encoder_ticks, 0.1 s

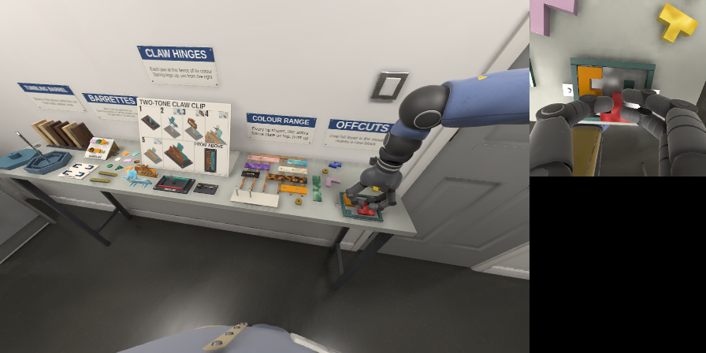R joints 127 49 -129 132 -69 10 -103, 575 -288 27, 0 -2 -100, -1 -100 2, 10, tips 0 -18 159, 15 15 160, -15 15 160. Torso joints 571. Base. Camera 137 6 541, 71 11 -69, 15 -99 -1
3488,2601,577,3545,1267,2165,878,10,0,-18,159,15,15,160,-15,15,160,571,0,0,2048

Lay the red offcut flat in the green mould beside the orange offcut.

3486,2602,575,3545,1270,2162,878,0,0,-15,158,15,12,159,-15,13,159,572,0,0,2048
